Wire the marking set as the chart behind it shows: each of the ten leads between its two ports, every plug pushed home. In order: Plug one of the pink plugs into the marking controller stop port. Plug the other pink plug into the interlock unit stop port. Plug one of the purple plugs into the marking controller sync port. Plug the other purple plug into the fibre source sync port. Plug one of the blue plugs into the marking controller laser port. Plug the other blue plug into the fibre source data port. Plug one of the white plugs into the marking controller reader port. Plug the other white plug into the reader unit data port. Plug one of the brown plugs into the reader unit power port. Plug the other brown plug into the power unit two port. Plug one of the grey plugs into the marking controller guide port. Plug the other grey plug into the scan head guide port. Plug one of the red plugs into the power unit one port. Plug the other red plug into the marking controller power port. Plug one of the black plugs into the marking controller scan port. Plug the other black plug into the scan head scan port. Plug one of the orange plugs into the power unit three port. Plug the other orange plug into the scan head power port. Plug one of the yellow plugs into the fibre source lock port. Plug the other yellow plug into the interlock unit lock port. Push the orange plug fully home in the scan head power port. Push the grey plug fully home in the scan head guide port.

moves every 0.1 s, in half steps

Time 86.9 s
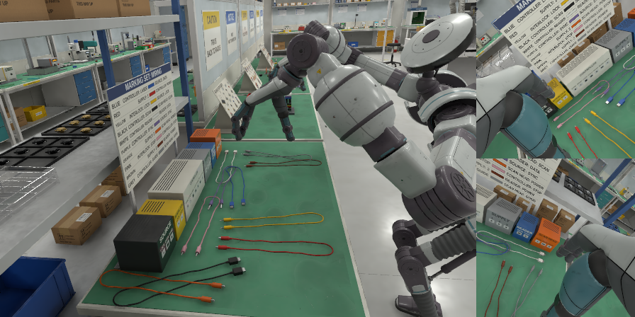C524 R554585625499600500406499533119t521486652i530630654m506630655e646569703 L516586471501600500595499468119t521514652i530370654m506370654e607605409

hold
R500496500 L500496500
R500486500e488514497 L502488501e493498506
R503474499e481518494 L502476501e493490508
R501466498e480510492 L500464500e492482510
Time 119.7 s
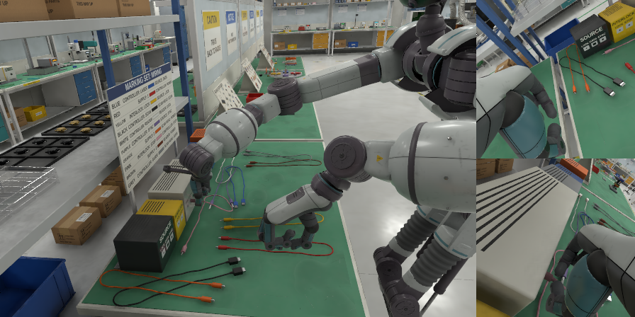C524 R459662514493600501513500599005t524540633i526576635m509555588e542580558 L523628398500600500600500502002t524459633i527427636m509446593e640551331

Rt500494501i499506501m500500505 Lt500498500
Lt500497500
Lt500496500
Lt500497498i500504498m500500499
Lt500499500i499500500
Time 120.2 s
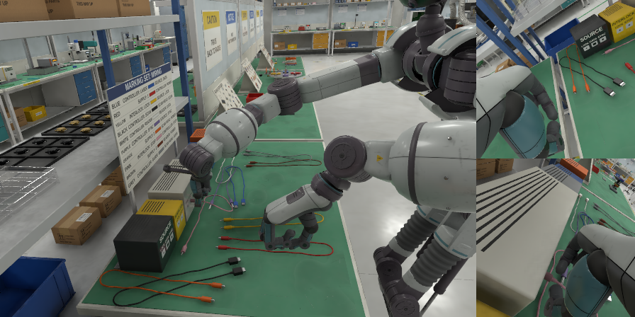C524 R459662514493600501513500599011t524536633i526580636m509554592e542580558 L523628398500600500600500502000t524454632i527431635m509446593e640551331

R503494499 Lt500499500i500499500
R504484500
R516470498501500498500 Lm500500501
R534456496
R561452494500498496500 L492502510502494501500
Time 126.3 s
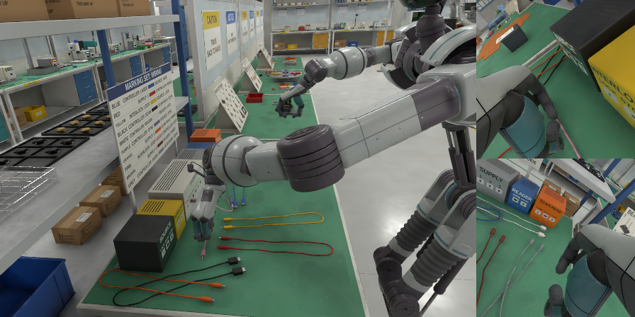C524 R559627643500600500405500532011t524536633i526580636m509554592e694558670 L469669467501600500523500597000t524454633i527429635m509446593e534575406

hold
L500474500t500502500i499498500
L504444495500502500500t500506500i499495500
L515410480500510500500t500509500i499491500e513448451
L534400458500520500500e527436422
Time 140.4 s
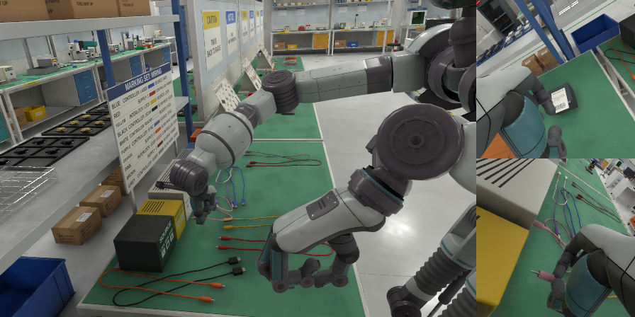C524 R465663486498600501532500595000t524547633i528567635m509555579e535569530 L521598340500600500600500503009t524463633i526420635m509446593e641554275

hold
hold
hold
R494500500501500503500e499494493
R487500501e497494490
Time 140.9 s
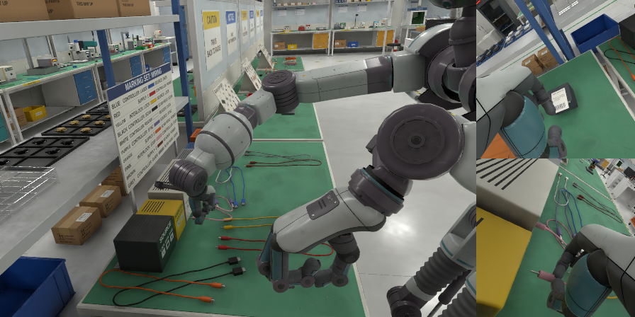C524 R463663486497600501532500595000t524547633i528567635m509555579e535569529 L521598340500600500600500503009t524463633i526420635m509446593e641554275

R482500501501500503500e496496488
R480504503499500502500
R475500503
R477498504499500502500
R484500502
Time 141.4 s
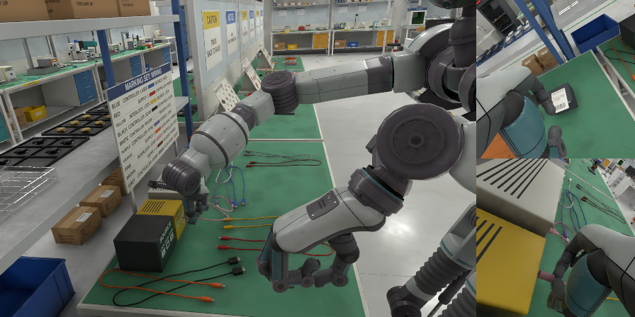C524 R458663487496600501532501595000t524547633i528567635m509555579e534569526 L521598340500600500600500503009t524463633i526420635m509446593e641554275

R489500500
hold
R497500501
hold
hold
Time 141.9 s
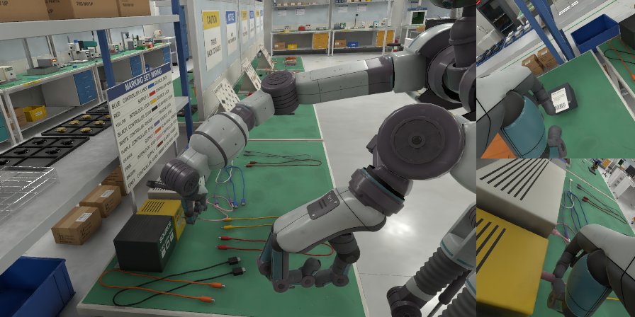C524 R457663487495600501532501595000t524547633i528567635m509555579e534569525 L521598340500600500600500503009t524463633i526420635m509446593e641554275

R488500502t501507497i501493497
R480500503t501510495i501490495
R474500505t502510495
R474502505t502510495
R477500504i502489494m500500499
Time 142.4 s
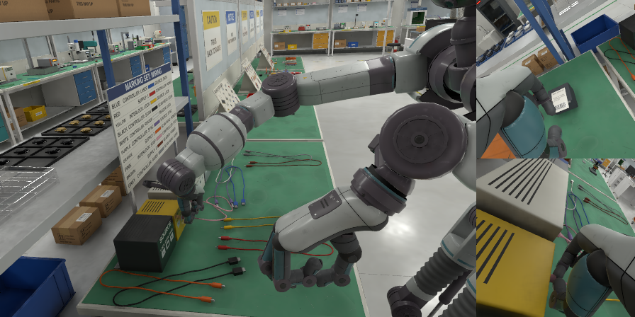C524 R454663488495600501532501595000t522548632i527567636m509555579e533570522 L521597340500600500600500503009t524463633i526420635m509446593e641554275

hold
hold
hold
R496502500
R504502500
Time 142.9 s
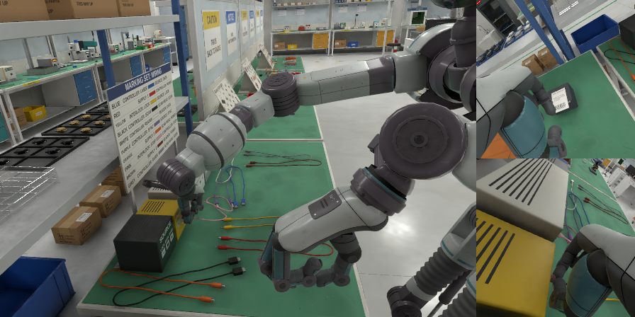C524 R454663487495600501532501595000t522548632i527567636m509555578e533570522 L521598340500600500600500503009t524463633i526420635m509446593e641554275

hold
R503502499
hold
hold
hold
Rt502505497i501495496m500500503
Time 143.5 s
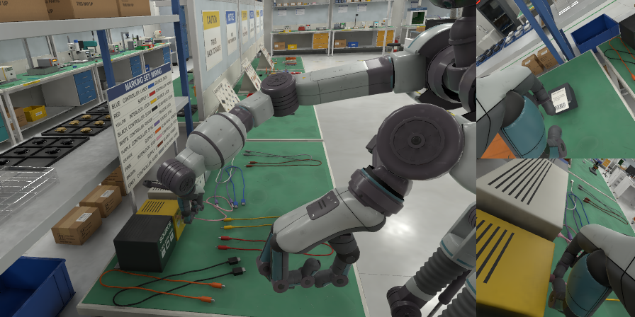C524 R454663487495600501532501595000t523548632i528567635m509555578e533570523 L521598340500600500600500503009t524463633i526420635m509446593e641554275

R501502498t501496500i499505499m500500507
Rt501490501i499512500m499499513
Rt500489502i498513501
Rt500491501m500500507
Rt500496500
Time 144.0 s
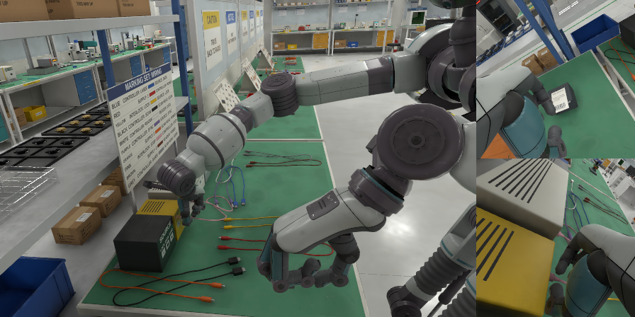C524 R454663487495600501532501595009t524537633i526580635m508554592e533570523 L521598340500600500600500503009t524463633i526420635m509446593e641554275

Rt500499500i500501500
R500498500i500499500
R503490499
R509478499e500480511
R522462498e501468524
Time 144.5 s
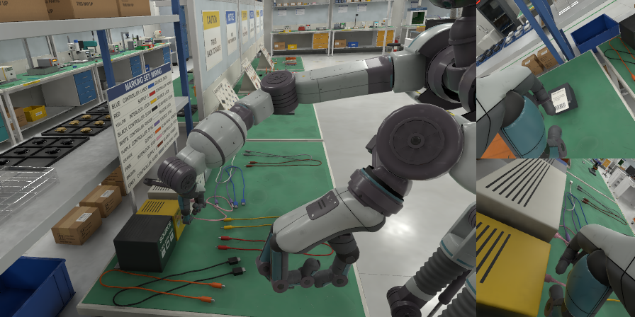C524 R455660487495600501532501595011t524536633i526580636m509555592e533568524 L521598340500600500600500503009t524463633i526420635m509446593e641554275

R540448497501500498500
R571454496500492496500
R591464500499480493500
R580480521499458493500e524462585
R549490539500438496500e528454587
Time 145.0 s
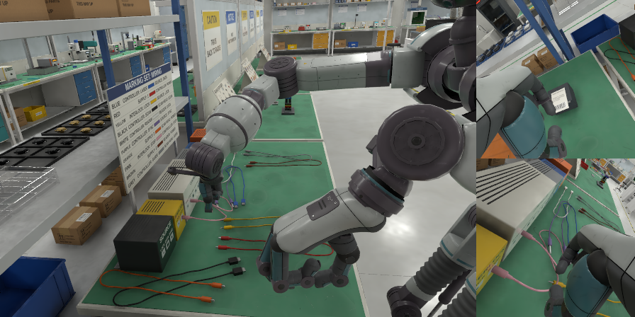C524 R472651488497600500517500599011t524536633i526580636m509555592e537559540 L521598340500600500600500503009t524463633i526420635m509446593e641554275

R525498551500426496500e532454586
R513504553499424497500e539462585
R504500555500424500500e545460587
R502502555500426500500e551464587
R504506555498426499500e557472590
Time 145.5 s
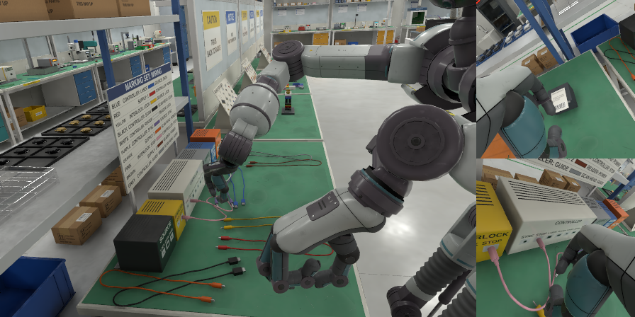C524 R476652502500600501446499584011t524536633i526580636m509555592e547549562 L521598340500600500600500503009t524463633i526420635m509446593e641554275

R499498556497426501500e565470591
R499502556497424501500e570476589
R500502554497424501500e573480586
R500502554497424501500e576484580
R500504554497424501500e579502577
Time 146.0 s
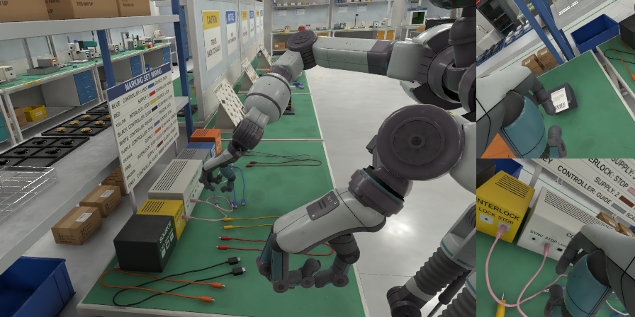C524 R476652515500600501407500538011t524536633i526580636m509555592e564542584 L521598340500600500600500503009t524463633i526420635m509446593e641554275

R497502555497426501500e582510574
R497506555496426500500e564498554
R495508550496432500500e538476528
R494512541496440499500
R493516534498450499500
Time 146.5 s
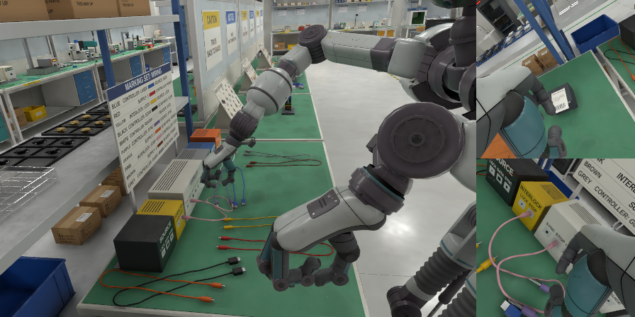C524 R476654527501600500403501476011t524536633i526580636m509555592e576538594 L521598340500600500600500503009t524463633i526420635m509446593e641554275

R490522526497464501500
R488526519497474501500
R489528517498480499500e476494480
R487528516500480500500e491524496
R490532515500482500500
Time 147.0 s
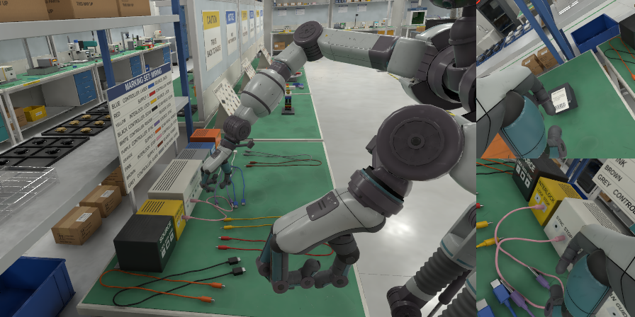C524 R473661533500600500413500450011t524536633i526580636m509555592e572535590 L521598340500600500600500503009t524463633i526420635m509446593e641554275

R491534511500486500500
R491536507e512566513
R493524501
R496510500
hold
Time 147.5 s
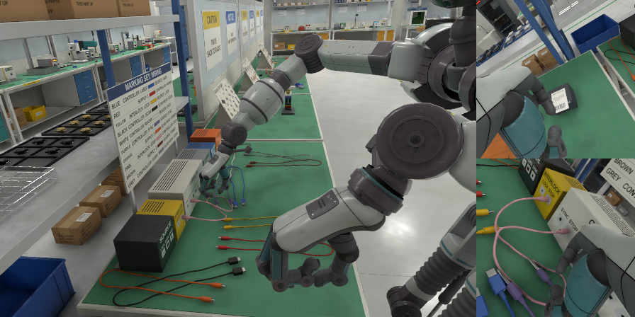C524 R471667534500600500415500447011t524536633i526580636m509555592e573547592 L521598340500600500600500503009t524463633i526420635m509446593e641554275

hold
R502510501
R502520501500502500500e503520503
R502528501e503526503
R502528501501502503500e500520500
